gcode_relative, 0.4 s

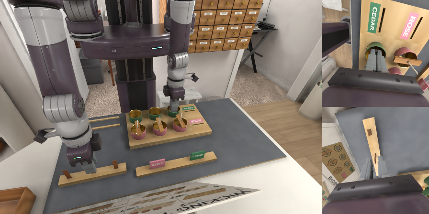R 478 -206 70, 0 0 -100, -100 0 0, 19. L 261 120 60, -1 0 -100, 100 0 -1, 6. Base. Camera 796 -77 513, -76 20 -62, 24 97 1

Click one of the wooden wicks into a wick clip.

T1 G91 G1 X0.2 Y-0.7 Z-4.2
T2 G91 G1 X0.3 Y-1.0 Z-14.1 A0.0 B0.0 C0.0 S4.8
